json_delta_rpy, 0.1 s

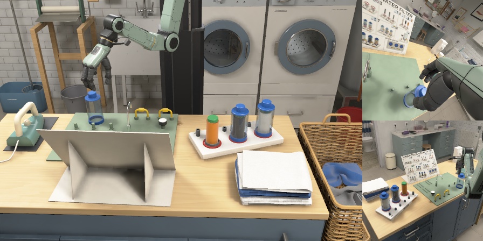R 472 -384 1067, 0 0 -100, 68 -73 0, 58, tips 19 18 148, 31 94 150, 8 95 150, -13 48 80. Camera 1926 -94 1725, -86 3 -51, 5 100 -2

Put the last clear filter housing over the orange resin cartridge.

{"arm": {"position": {"x": -4.7, "y": -12.2, "z": -5.4}, "rotation": {"roll": -0.1, "pitch": -0.1, "yaw": 0.7}}}
